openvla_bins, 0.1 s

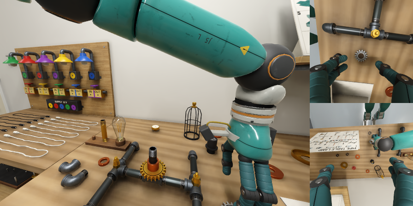R 293 -211 147, 0 97 25, -97 -6 24, 126, tips 0 -75 146, 12 74 147, -12 74 147. L 168 171 245, 0 97 24, 18 -24 95, 66, tips 0 42 146, 12 -41 147, -12 -41 147. Base. Head 14 15. Camera 313, 0 -97 -25

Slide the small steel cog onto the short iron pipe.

128 128 128 128 128 128 255 128 128 128 128 128 128 128 128 128 130 136 130 129 119 125 134 128 128 128 128 128 128 128 128 128 128 128 128 128 128
